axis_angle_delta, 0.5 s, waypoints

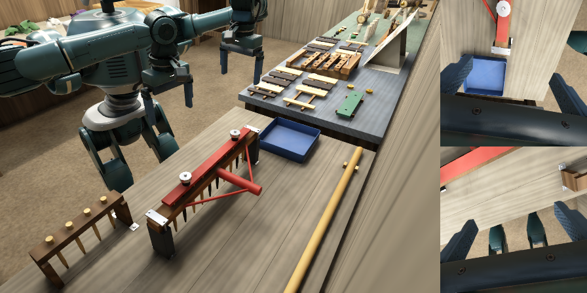R 410 -72 324, 0 0 -100, 0 -100 0, 110. L 433 175 355, 0 -1 -100, -100 -9 0, 110. Base. Camera 953 -438 702, -56 56 -61, 71 70 -1

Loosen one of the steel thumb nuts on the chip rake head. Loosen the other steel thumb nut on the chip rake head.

right position: 0.0 0.0 0.0
left position: 0.1 0.0 0.1; rotation: 0.72 -0.11 -0.69 1.6
base: 0.0 0.0 0.0
